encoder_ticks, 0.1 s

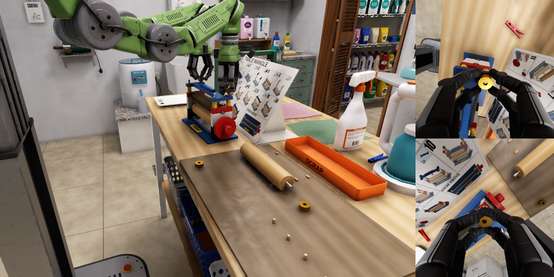R joints -23 29 33 49 57 -144 -149, 585 14 201, 0 0 -100, -66 -75 0, 0, tips 19 -3 145, 18 3 145, -18 2 145, -18 -4 145. L joints 8 6 74 24 133 130 -43, 573 265 195, 0 -1 -100, 98 20 0, 13, tips 19 15 147, 18 -14 147, -18 -14 147, -18 15 147. Torso joints 847. Base. Camera 140 -877 443, 34 85 -40, 92 -38 -1
1789,2373,2426,2611,2699,408,356,0,19,-3,145,18,3,145,-18,2,145,-18,-4,145,2138,2117,2889,2317,3562,3532,1555,13,19,15,147,18,-14,147,-18,-14,147,-18,15,147,847,0,0,2048

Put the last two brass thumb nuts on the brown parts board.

1788,2372,2426,2611,2699,408,356,0,18,2,143,18,-4,141,-18,-5,141,-18,4,142,2135,2112,2923,2271,3579,3500,1281,13,19,15,146,18,-15,147,-18,-15,147,-18,15,147,847,0,0,2048
